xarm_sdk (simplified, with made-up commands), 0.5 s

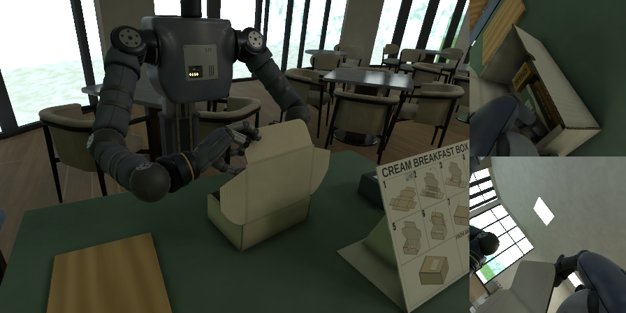R 575 -114 1035, 18 89 -41, -26 45 85, 63, tips 21 9 125, 23 88 125, 6 88 125, -10 40 66, -21 39 60. L 482 92 831, 24 19 -95, -11 98 16, 3, tips 12 -35 124, 17 -53 124, 4 -54 123, -10 -42 56, -22 -42 50. Base. Camera 1042 -453 1311, -75 49 -44, 53 85 3
right.set_servo_cartesian([574.6, -113.5, 1034.8, 115.9, 18.3, 177.0])
right.set_gripper_position(562)
right.move_thumb(21.0, 9.4, 124.9)
right.move_index(22.7, 88.1, 125.1)
right.move_middle(6.2, 87.6, 125.3)
right.move_ring(-9.6, 40.0, 66.4)
right.move_little(-20.8, 38.8, 59.7)
left.set_servo_cartesian([482.1, 92.0, 830.9, 170.2, 15.1, -176.4])
left.set_gripper_position(31)
left.move_thumb(12.0, -35.1, 123.8)
left.move_index(17.3, -53.3, 123.8)
left.move_middle(4.1, -53.9, 122.9)
left.move_ring(-9.7, -42.4, 55.9)
left.move_little(-22.1, -41.8, 50.5)
base.move(0.0, 0.0, 0.0)

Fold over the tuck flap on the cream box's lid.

right.set_servo_cartesian([569.4, -109.7, 1022.7, 127.2, 36.7, 179.9])
right.set_gripper_position(605)
right.move_thumb(5.7, 3.9, 123.6)
right.move_index(25.7, 85.9, 125.1)
right.move_middle(6.3, 87.8, 125.3)
right.move_ring(-9.7, 40.0, 66.7)
right.move_little(-21.0, 38.8, 59.7)
left.set_servo_cartesian([483.8, 94.6, 817.9, 169.7, 14.3, -176.3])
left.set_gripper_position(0)
left.move_thumb(20.1, -72.5, 104.9)
left.move_index(19.5, -37.6, 117.0)
left.move_middle(5.0, -40.7, 115.8)
left.move_ring(-9.8, -42.5, 55.8)
left.move_little(-21.6, -41.4, 50.8)
